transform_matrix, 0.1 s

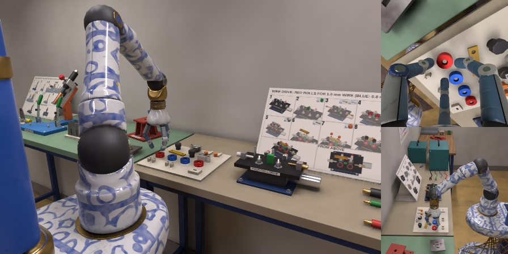R 472 186 47, -1 0 -100, 50 -86 -1, 42, tips 0 -30 146, 25 14 146, -25 15 146. Base. Camera -300 -450 389, 82 52 -26, 53 -85 -2
matrix: 0.865 0.502 -0.010 0.472 0.502 -0.865 0.002 0.186 -0.008 -0.007 -1.000 0.047; gripper: 0.042; thumb: 0.000 -0.030 0.146; index: 0.025 0.014 0.146; middle: -0.025 0.015 0.146
base: 0.000 0.000 0.000

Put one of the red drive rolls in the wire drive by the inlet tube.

matrix: 0.864 0.503 -0.010 0.473 0.503 -0.864 0.002 0.186 -0.008 -0.007 -1.000 0.043; thumb: 0.000 -0.029 0.146
